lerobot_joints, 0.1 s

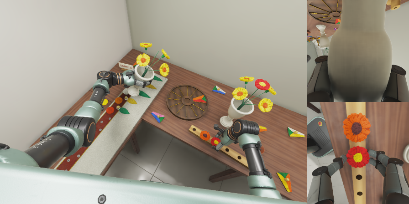R joints -4 16 91 23 -83 29, 413 -305 38, 7 12 -99, 87 -49 0, 50, tips 0 -35 146, 12 32 147, -12 33 147. L joints 34 6 44 -94 66 -18, 679 98 224, 44 -87 -24, 89 41 19, 42, tips 0 34 143, 12 -22 143, -12 -28 144. Torso joints 854. Base. Camera 124 8 823, 54 6 -84, 12 -99 0
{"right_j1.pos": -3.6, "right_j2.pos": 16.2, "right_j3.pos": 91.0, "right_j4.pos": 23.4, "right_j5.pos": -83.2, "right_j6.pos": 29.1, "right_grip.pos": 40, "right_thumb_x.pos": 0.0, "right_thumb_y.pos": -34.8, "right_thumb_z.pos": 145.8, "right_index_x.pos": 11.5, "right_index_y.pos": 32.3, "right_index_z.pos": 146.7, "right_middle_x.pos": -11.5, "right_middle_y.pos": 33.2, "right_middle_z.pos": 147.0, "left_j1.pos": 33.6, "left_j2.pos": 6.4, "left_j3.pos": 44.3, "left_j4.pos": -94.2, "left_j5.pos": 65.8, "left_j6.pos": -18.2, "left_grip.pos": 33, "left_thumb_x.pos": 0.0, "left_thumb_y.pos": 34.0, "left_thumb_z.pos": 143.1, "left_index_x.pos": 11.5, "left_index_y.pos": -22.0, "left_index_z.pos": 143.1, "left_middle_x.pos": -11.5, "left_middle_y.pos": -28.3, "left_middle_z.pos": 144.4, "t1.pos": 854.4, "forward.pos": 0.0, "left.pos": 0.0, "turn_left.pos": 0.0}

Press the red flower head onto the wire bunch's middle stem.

{"right_j1.pos": -3.6, "right_j2.pos": 16.2, "right_j3.pos": 91.0, "right_j4.pos": 23.4, "right_j5.pos": -83.2, "right_j6.pos": 29.1, "right_grip.pos": 26, "right_thumb_x.pos": 0.0, "right_thumb_y.pos": -1.8, "right_thumb_z.pos": 133.8, "right_index_x.pos": 11.5, "right_index_y.pos": 9.3, "right_index_z.pos": 139.7, "right_middle_x.pos": -11.5, "right_middle_y.pos": 9.2, "right_middle_z.pos": 140.0, "left_j1.pos": 33.5, "left_j2.pos": 6.4, "left_j3.pos": 44.9, "left_j4.pos": -94.7, "left_j5.pos": 65.8, "left_j6.pos": -17.7, "left_grip.pos": 22, "left_thumb_x.pos": 0.0, "left_thumb_y.pos": 2.9, "left_thumb_z.pos": 133.7, "left_index_x.pos": 11.5, "left_index_y.pos": -5.9, "left_index_z.pos": 139.1, "left_middle_x.pos": -11.5, "left_middle_y.pos": -3.4, "left_middle_z.pos": 137.4, "t1.pos": 854.5, "forward.pos": 0.0, "left.pos": 0.0, "turn_left.pos": 0.0}
